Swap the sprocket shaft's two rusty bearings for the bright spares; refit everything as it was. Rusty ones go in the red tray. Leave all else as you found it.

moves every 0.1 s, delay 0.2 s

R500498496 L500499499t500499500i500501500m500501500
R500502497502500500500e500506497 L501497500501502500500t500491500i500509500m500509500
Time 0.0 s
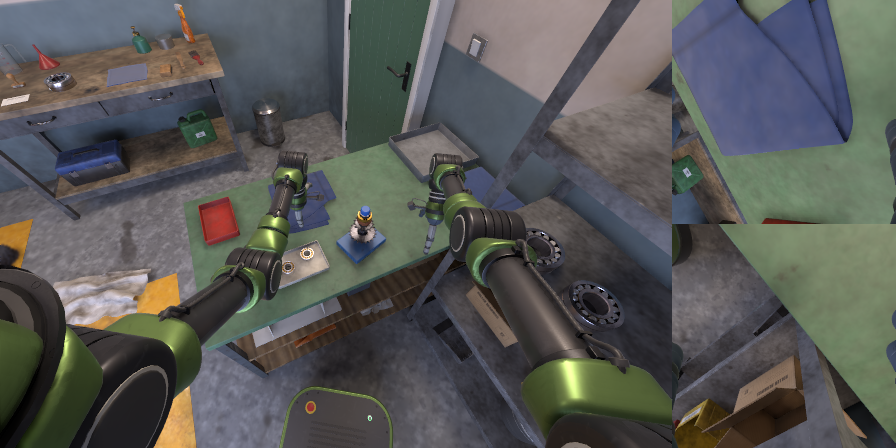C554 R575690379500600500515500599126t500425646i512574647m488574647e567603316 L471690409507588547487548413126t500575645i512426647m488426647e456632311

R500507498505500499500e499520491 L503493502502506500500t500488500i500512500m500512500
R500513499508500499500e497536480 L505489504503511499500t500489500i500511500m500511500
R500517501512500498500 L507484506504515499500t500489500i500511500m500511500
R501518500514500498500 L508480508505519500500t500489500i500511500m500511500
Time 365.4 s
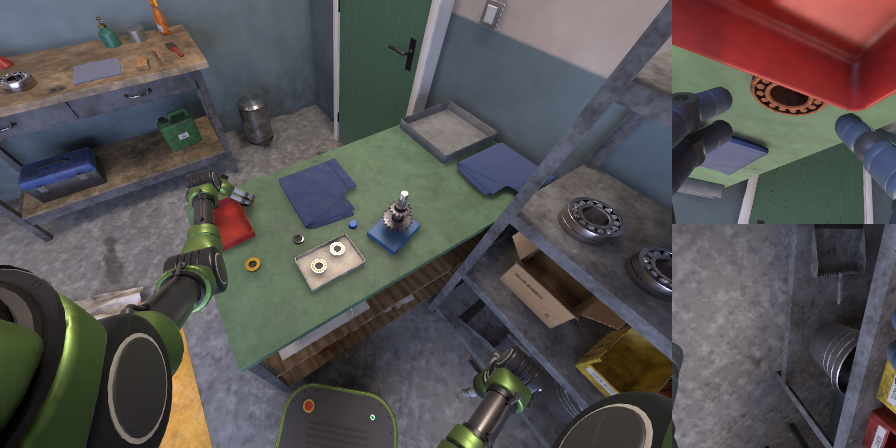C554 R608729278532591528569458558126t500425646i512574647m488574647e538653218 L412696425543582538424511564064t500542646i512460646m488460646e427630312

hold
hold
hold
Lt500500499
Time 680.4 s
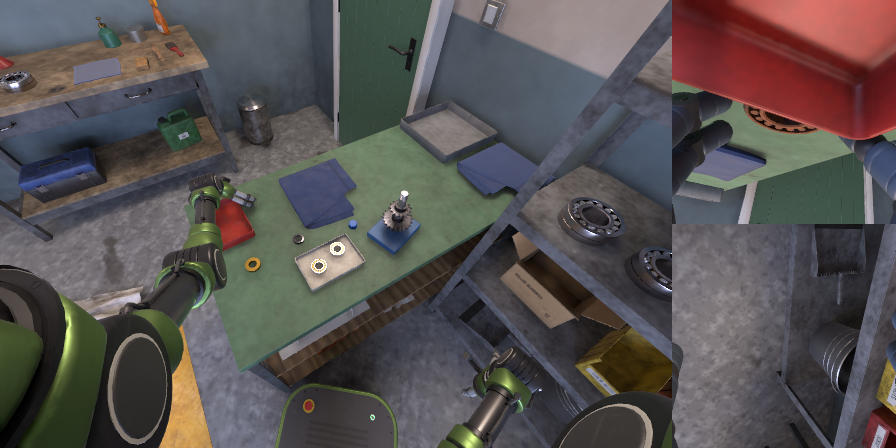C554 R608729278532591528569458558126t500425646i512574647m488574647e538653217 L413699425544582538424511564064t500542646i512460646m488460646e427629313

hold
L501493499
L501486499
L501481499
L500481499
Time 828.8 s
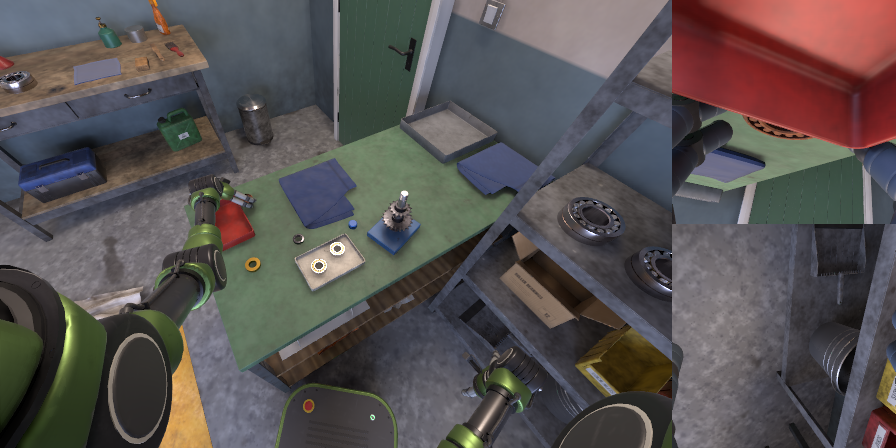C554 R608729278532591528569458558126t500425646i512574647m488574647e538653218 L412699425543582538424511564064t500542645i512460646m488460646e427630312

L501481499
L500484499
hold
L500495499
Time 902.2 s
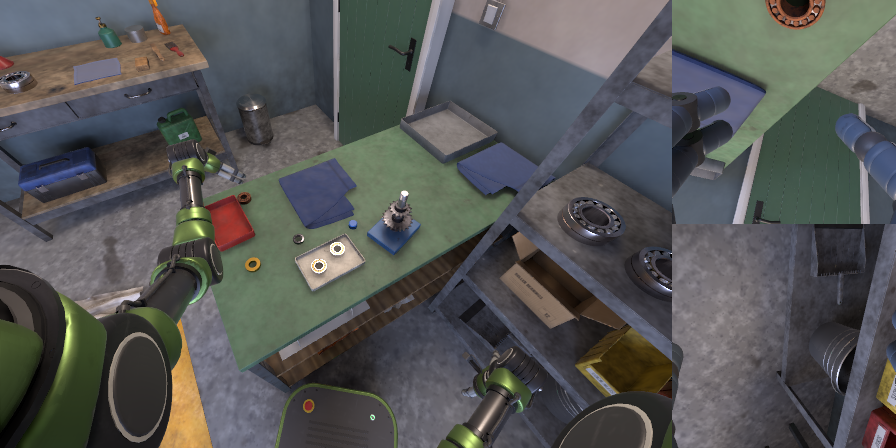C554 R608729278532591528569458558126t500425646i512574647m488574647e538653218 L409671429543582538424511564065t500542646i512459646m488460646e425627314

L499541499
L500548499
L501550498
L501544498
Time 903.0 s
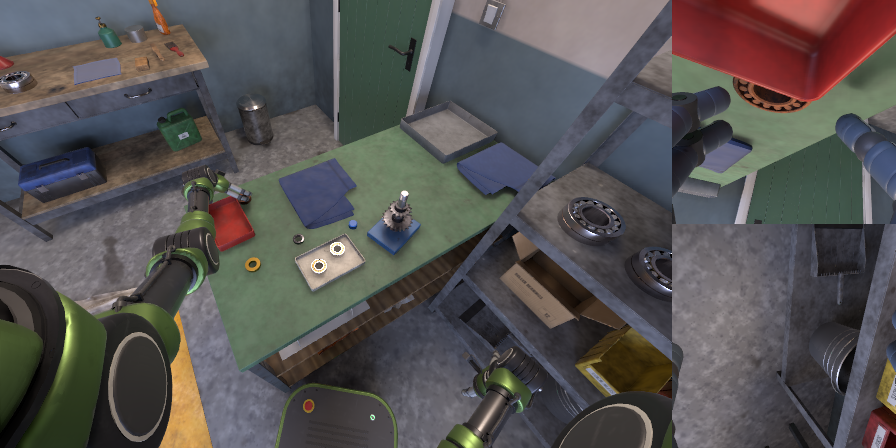C554 R608729278532591528569458558126t500425646i512574647m488574647e538653217 L408697429544582537424511565065t500542646i512459646m488460646e424622319

hold
hold
L501499499
Li500502501
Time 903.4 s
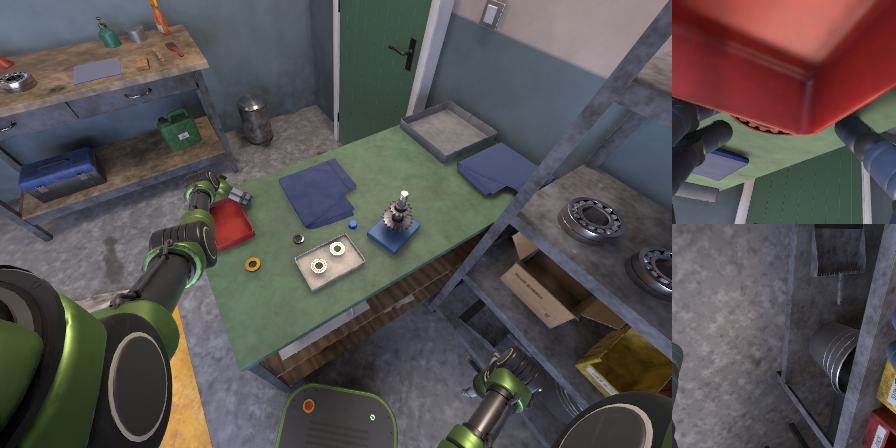C554 R608729278532591528569458558126t500425646i512574647m488574647e538653218 L408699429543582537424511564065t500541646i512459646m488460646e423620320

hold
L501494499t500500499
L501486499
L501472499
L500456499
L500446498
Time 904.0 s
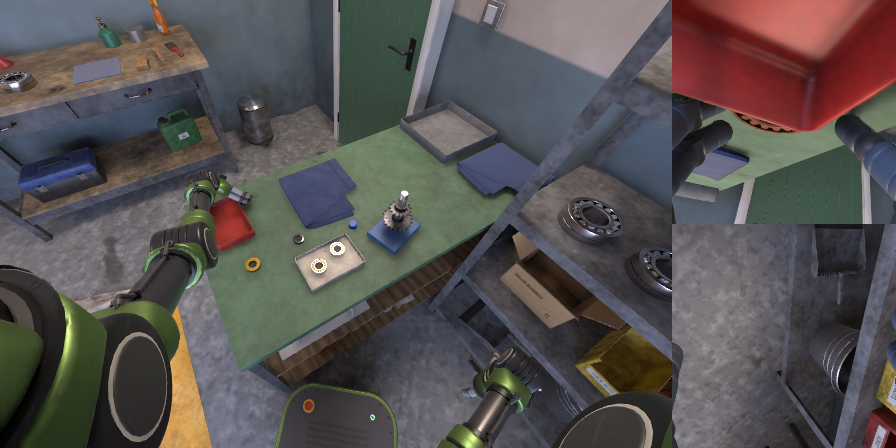C554 R608729278532591528569458558126t500425646i512574647m488574647e538653217 L408697429544582537424511564064t500541645i512460647m488460646e424622318

L501441498i500500499
L501447498
L501457499t500500501
L501471499i500499500
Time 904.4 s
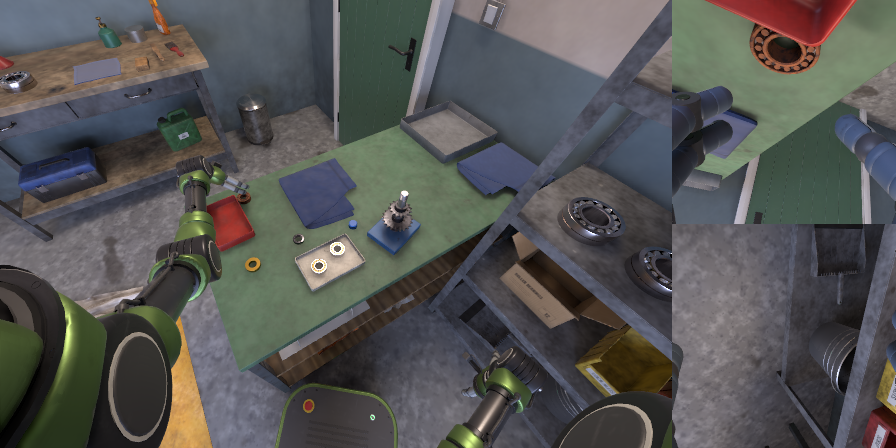C554 R608728278532591528569458558126t500425646i512574647m488574647e538653218 L408680429543582538424511564064t500541645i512460647m488460646e425627315

hold
L500492499
L500497499
hold
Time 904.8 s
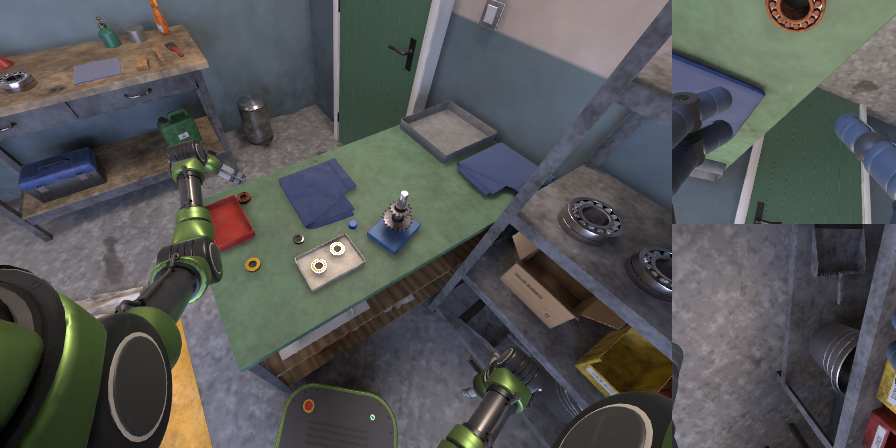C554 R608729278532591528569458558126t500425646i512574647m488574647e538653218 L408671429543582537424511564064t500542646i512460646m488460646e425627315

hold
L500507499
L500516500
L500530500
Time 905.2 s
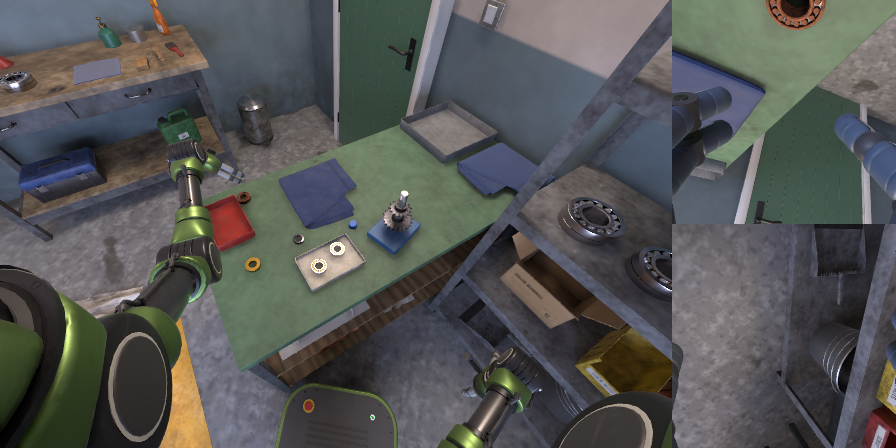C554 R608729278532591528569458558126t500425646i512574647m488574647e538653218 L408671429544582537424511564064t500541646i512460646m488460646e425626315

L500541500
L500549499
L500551498
L500544498
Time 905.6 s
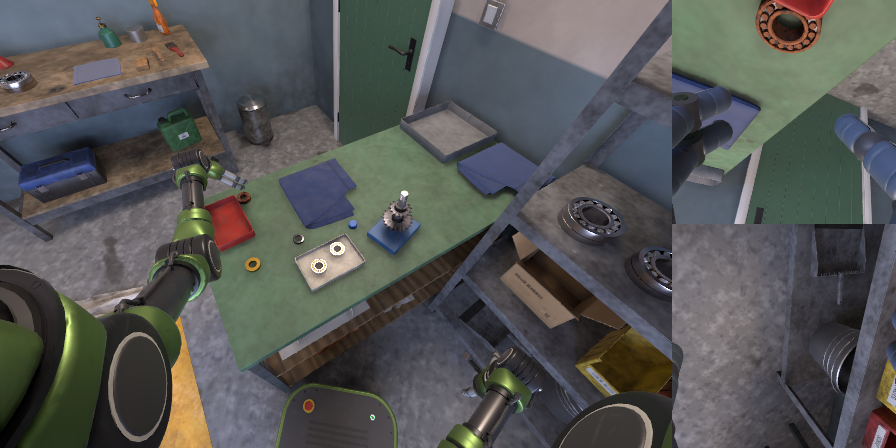C554 R608729278532591528569458558126t500425646i512574647m488574647e538653218 L408686429544582537425511565064t500541646i512460646m488460646e424625316

L500534498
L500524499
L500516499
hold
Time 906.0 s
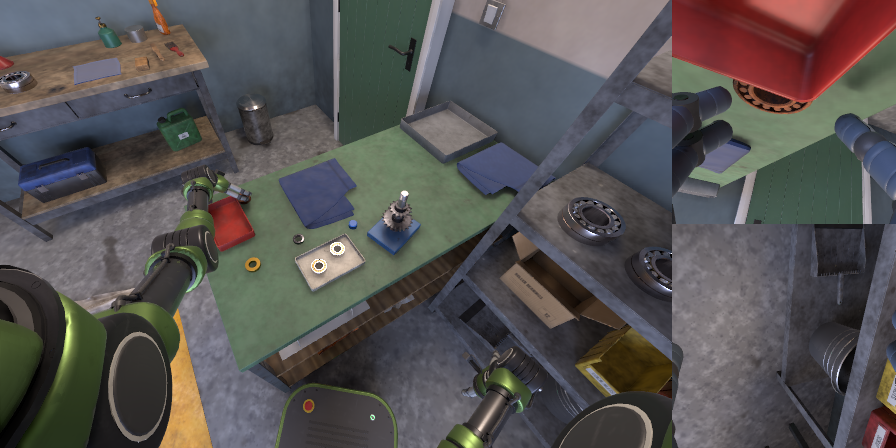C554 R608729278532591528569458558126t500425646i512574647m488574647e538653217 L408696429544582537424511565064t500541646i512460646m488460646e423620320

hold
L501500499
hold
hold
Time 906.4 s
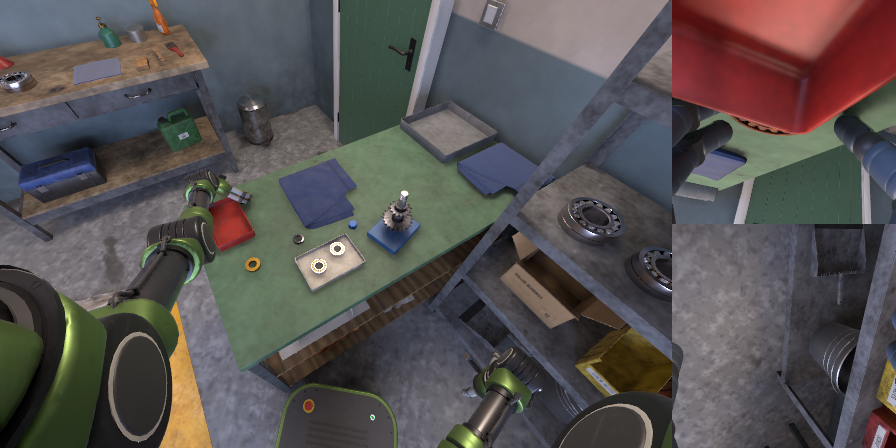C554 R608729278532591528569458558126t500425646i512574647m488574647e538653218 L408699430543582538424511564065t500541646i512459647m488460646e422618322

Li500502500
L501495498
L501486498t500501499
L501471499
L501456499i500501500
L501445498
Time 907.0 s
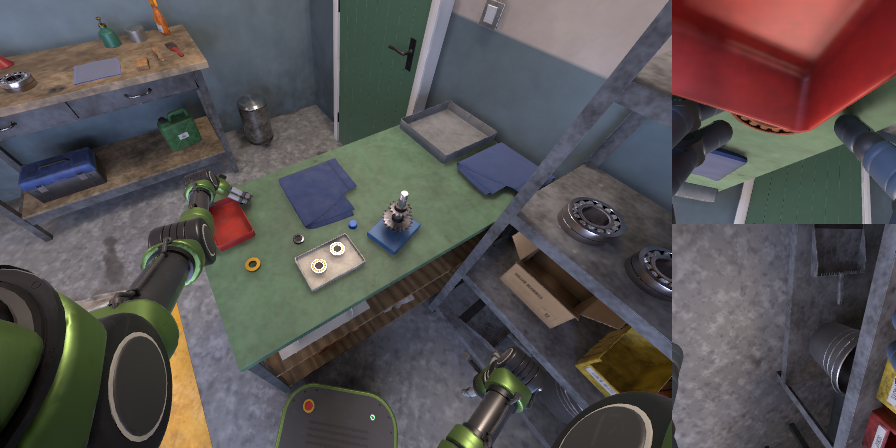C554 R608729278532591528569458558126t500425646i512574647m488574647e538653217 L408697429543582537424511564065t500541645i512459647m488460646e423621319

L501441498
L501447498t500500501
L501457499
L501471499
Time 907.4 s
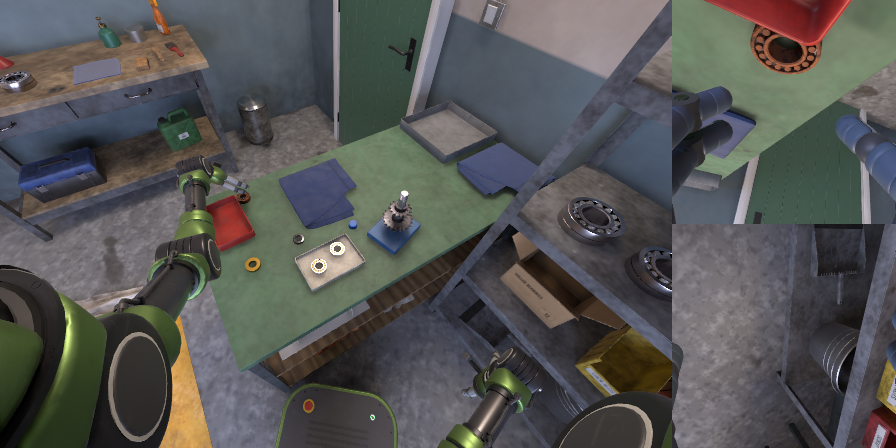C554 R608728278532591528569458558126t500425646i512574647m488574647e538653218 L408680430543582538424511564065t500542645i512460647m488460646e425626315

L500484499500500500500
hold
hold
hold
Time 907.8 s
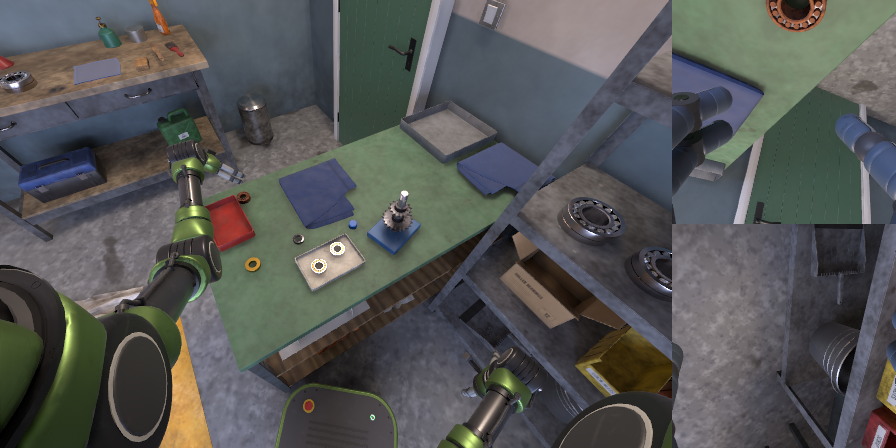C554 R608729278532591528569458558126t500425646i512574647m488574647e538653218 L408671429543582537424511564065t500542646i512460647m488460646e425626315

hold
L501508498500497500500
L502519497500494500500
L503534495500489500500
L503542495500487500500
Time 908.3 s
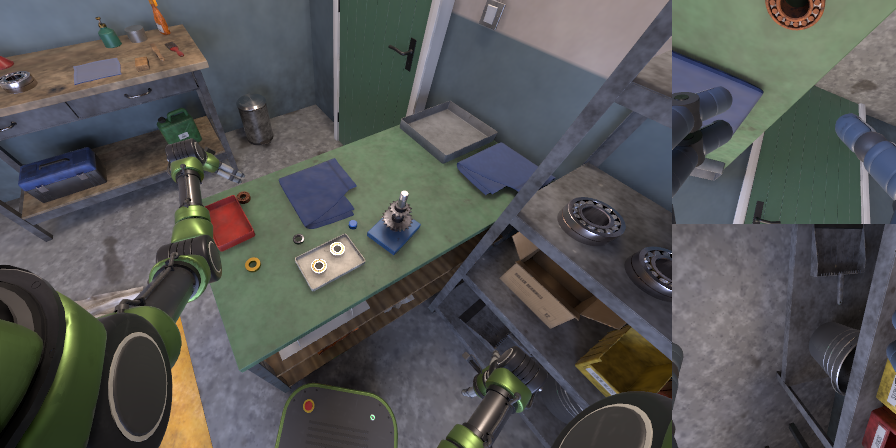C554 R608729278532591528569458558126t500425646i512574647m488574647e538653218 L408673429542582538422511562065t500542646i512460647m488460646e425627315

L502540495501487500500
L502533495501489500500
L501520497
hold
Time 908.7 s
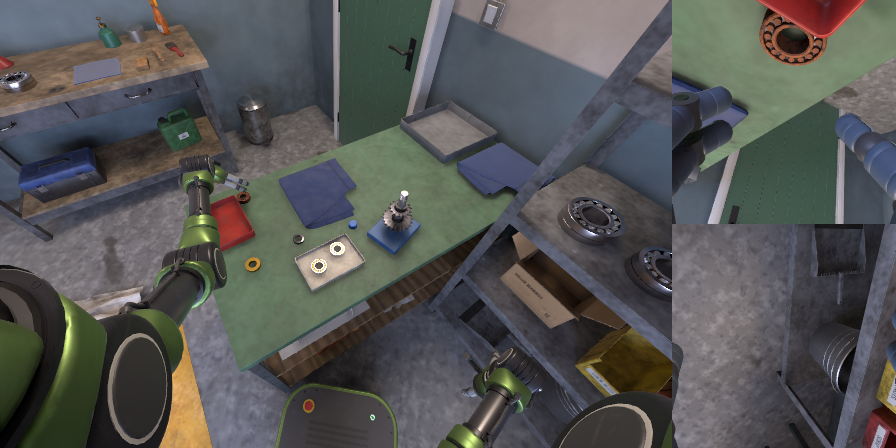C554 R608729278532591528569458558126t500425646i512574647m488574647e538653217 L408686428537582544415511551065t500542646i512460647m488460646e428630312

hold
hold
hold
L502506497
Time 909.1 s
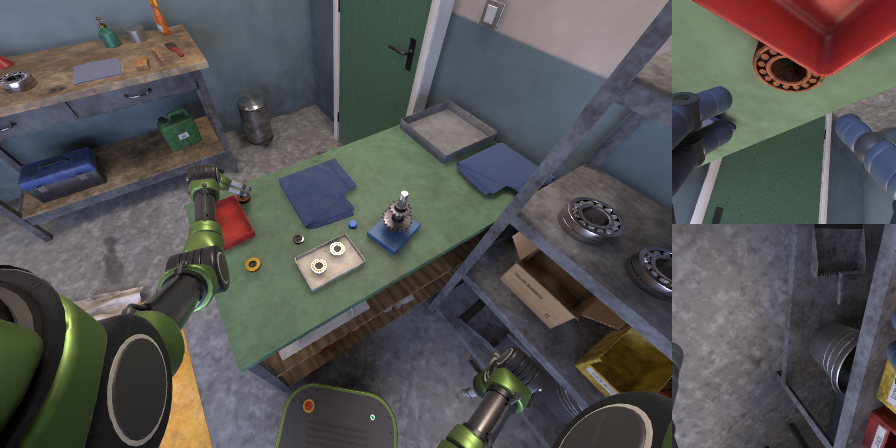C554 R608729278532591528569458558126t500425646i512574647m488574647e538653218 L408689428535582546413511549065t500542646i512460647m488460646e428630312

L503514496
L503521496499500500500
L501522497
L500519499
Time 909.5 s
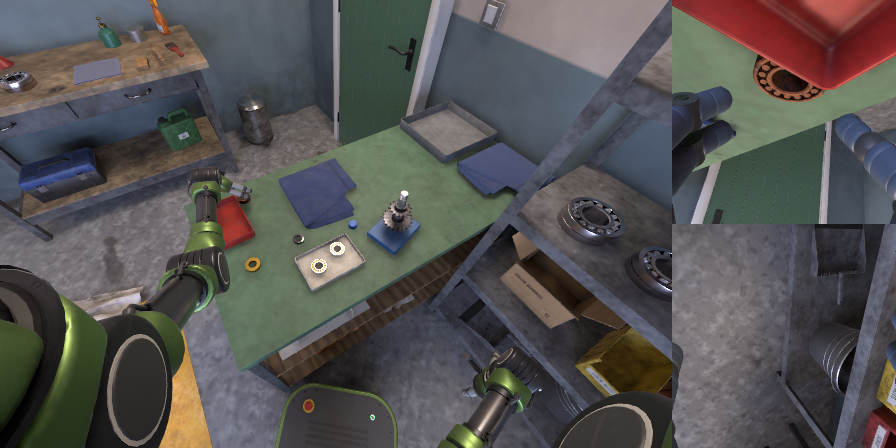C554 R608729278532591528569458558126t500425646i512574647m488574647e538653218 L409693427536582545413511549065t500542646i512460647m488460646e429631312

L500515498
L500508499
hold
hold
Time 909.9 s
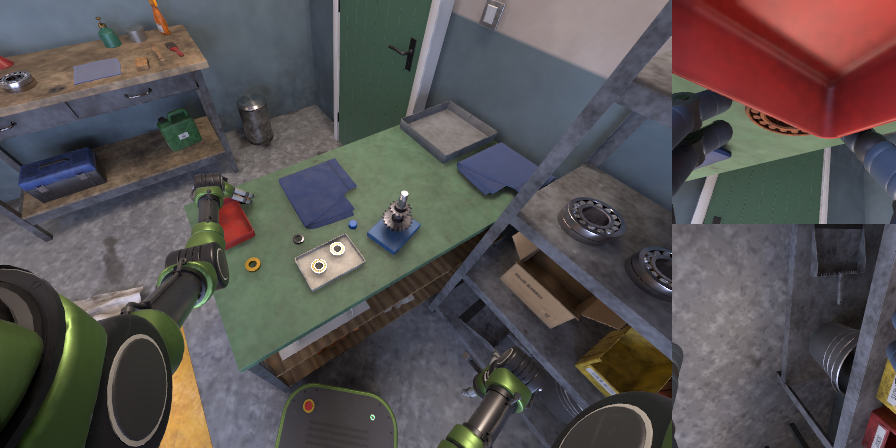C554 R608729278532591528569458558126t500425646i512574647m488574647e538653217 L409699427536582545413511548065t500542646i512460647m488460646e428629313

hold
Lt500496500i500504500m500504500
Lt500488500i500512500m500512500
Li500512500m500512500
Lt500497499i500503500m500503500
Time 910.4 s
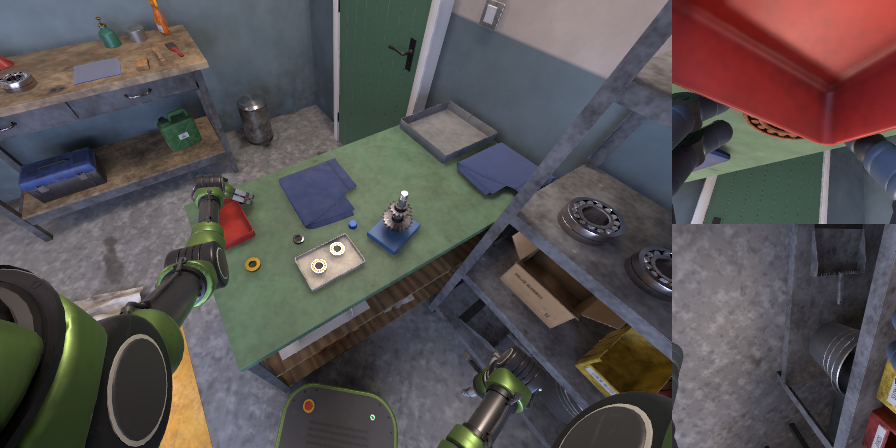C554 R608729278532591528569458558126t500425646i512574647m488574647e538653218 L409699427535582545413511548056t500538646i512464647m488464646e428629313

Lt500490497i500507498m500507499
Lt500479494i500516496m500514497
L501497499t500473491i500521494m500519495
L501489499t500476492i500523494m500514496
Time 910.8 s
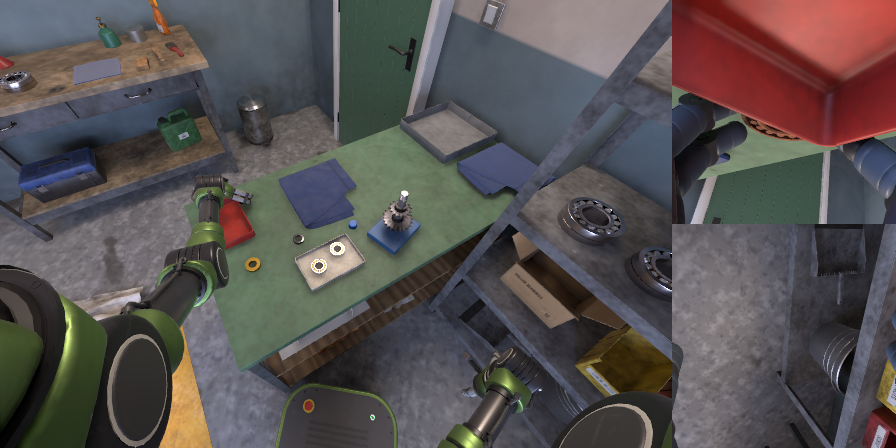C554 R608729278532591528569458558126t500425646i512574647m488574647e538653218 L409699427535582545413511548044t500531645i512469646m488472646e428629313

L501479499t500474491i500527492m500517495
L500463498t500476492m500516495
L498451495
L492447484t500477493i500526493
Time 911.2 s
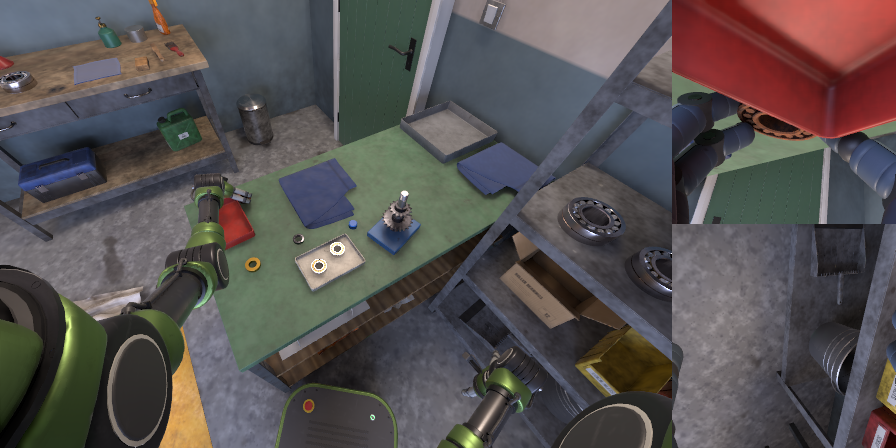C554 R608728278532591528569458558126t500425646i512574647m488574647e538653217 L409695427535582545413511548040t500529644i512468646m488474646e429630312

L486450472501499500500t500478493m500515496
L479465458i500525493
L474481450500499500500
L474501449t500479494m500514496
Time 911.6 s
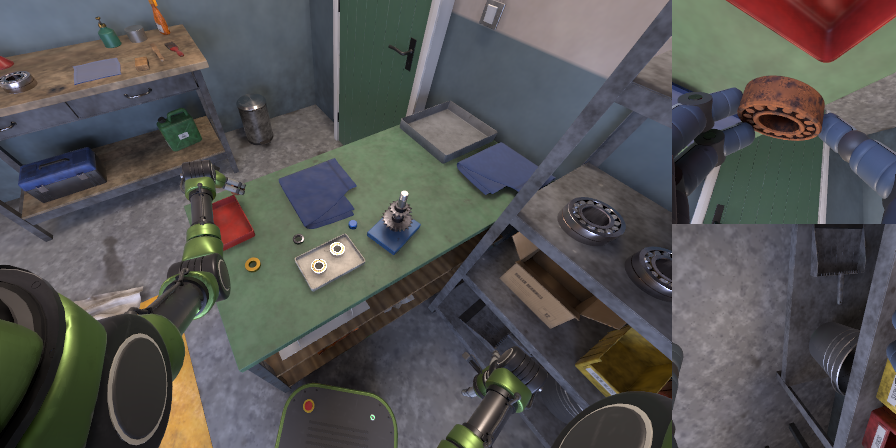C554 R608729278532591528569458558126t500425646i512574647m488574647e538653217 L406680422535582545413511548040t500529644i512468647m488474646e428636304

L477515455
L485523469t500480495i500524494m500513496
L492523484
L497516493i500523494m500512496
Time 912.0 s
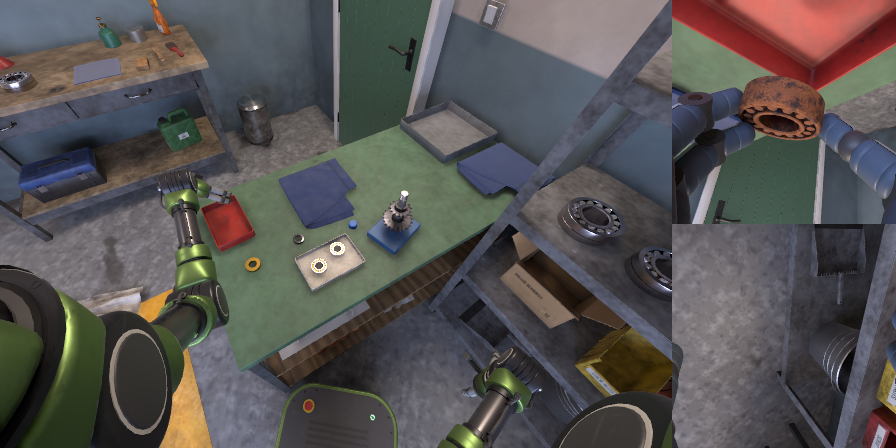C554 R608728278532591528569458558126t500425646i512574647m488574647e538653218 L398681406535582546413511547040t500529644i512468647m488475646e428643293

Lt500481494
Li500522494
Lt500482495m500511496
hold
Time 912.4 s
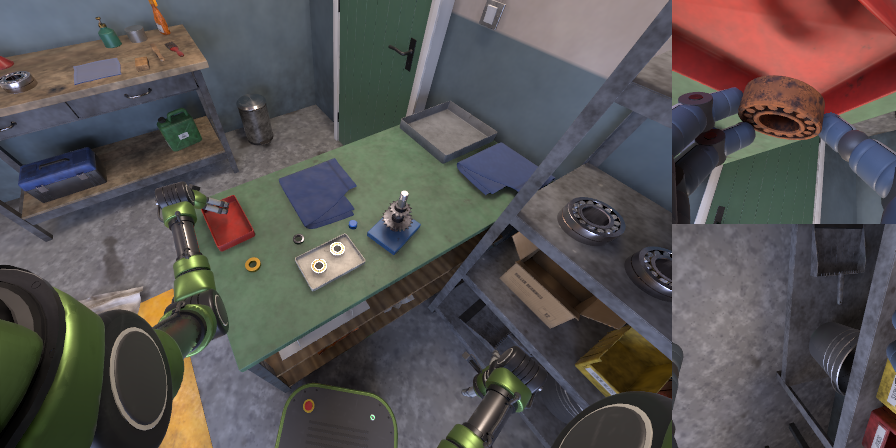C554 R608729278532591528569458558126t500425646i512574647m488574647e538653218 L397685404535582545413511547040t500529645i512468647m488475646e428644292

hold
L503508496m500511497
L504517493m500512497
L504527493
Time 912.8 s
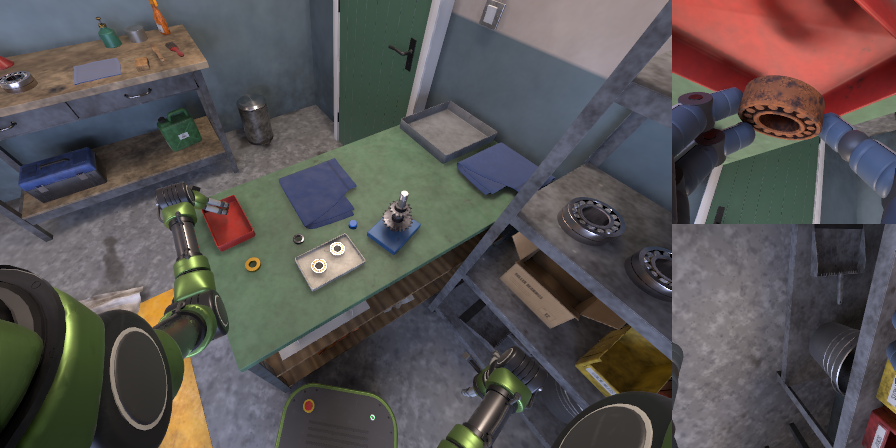C554 R608729278532591528569458558126t500425646i512574647m488574647e538653218 L397686404535582545413511547040t500529645i512468647m488475646e428644292

L503529495
L501525498
L501518498
L500510499
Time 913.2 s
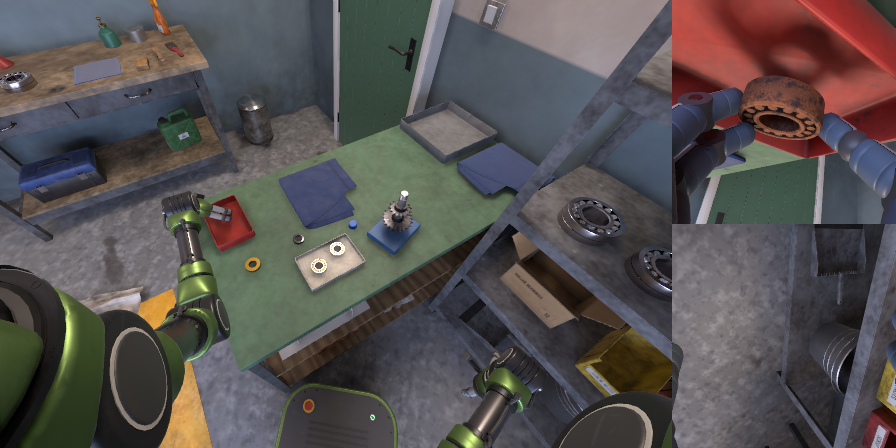C554 R608729278532591528569458558126t500425646i512574647m488574647e538653218 L398695403535582545413511547040t500529645i512468647m488475646e429645290

hold
hold
L501499499500499500500
Lt500483496m500511497
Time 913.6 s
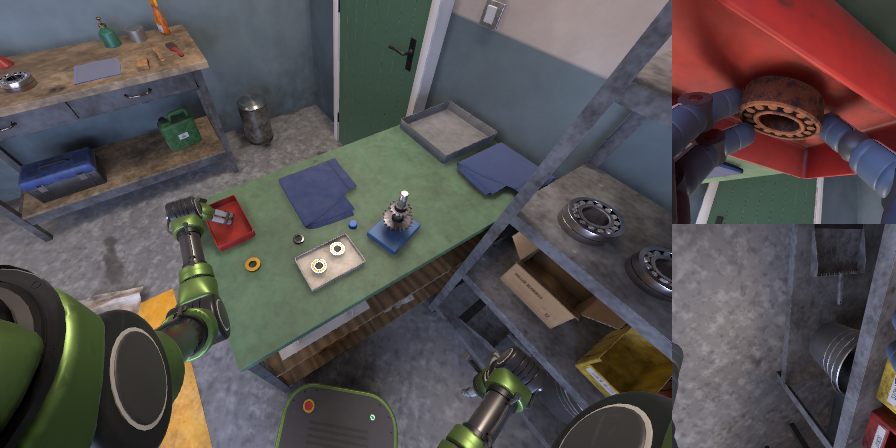C554 R608729278532591528569458558126t500425646i512574647m488574647e538653218 L397698403535582545413511547040t500529645i512468647m488475646e429645290

hold
hold
Lt500491498i500511498m500505498
Lt500499500i500500501m500499500
L500498499t500501500i500498500m500498500
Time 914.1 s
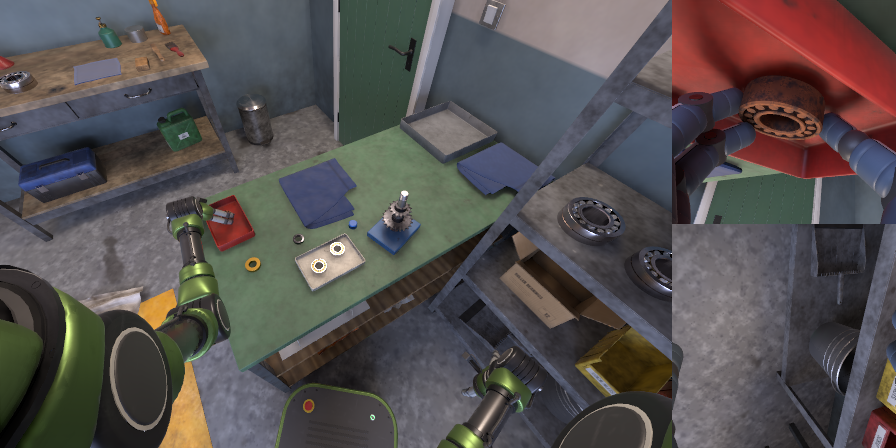C554 R608729278532591528569458558126t500425646i512574647m488574647e538653218 L398698403535582546412511547041t500530645i512468647m488475646e429645290

L500496499t500502500i500498500m500497500
L501488499t500504499i500497499m500496500
L503478499t500508500i500493499m500489500
L508463498500501501500i500494499
